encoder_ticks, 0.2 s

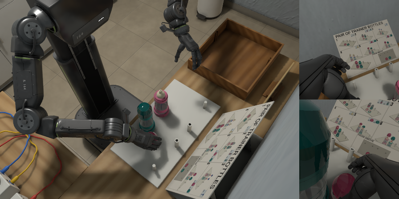R joints 33 44 -52 95 57 -42 31, 526 -133 56, -11 42 -90, 97 25 0, 72, tips 12 -3 104, 18 82 106, 3 81 105, -11 83 103, -23 82 88. L joints 88 67 -106 131 29 -44 103, 484 151 220, 16 -46 -87, -99 -7 -14, 74, tips 13 4 104, 18 -82 105, 3 -82 105, -11 -82 102, -24 -83 89. Torso joints 799. Base. Camera 863 -430 1074, -38 36 -85, 76 65 -6
2423,2551,1451,3133,2701,1572,2400,72,12,-3,104,18,82,106,3,81,105,-11,83,103,-23,82,88,3047,2812,846,3540,2380,1545,3215,74,13,4,104,18,-82,105,3,-82,105,-11,-82,102,-24,-83,89,799,0,0,2048

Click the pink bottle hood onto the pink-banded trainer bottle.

2409,2534,1442,3094,2702,1606,2373,72,13,-3,104,18,82,106,3,81,105,-11,82,103,-23,82,88,3047,2812,846,3540,2380,1545,3215,74,13,4,104,18,-82,105,3,-82,105,-11,-83,102,-23,-83,89,799,0,0,2048
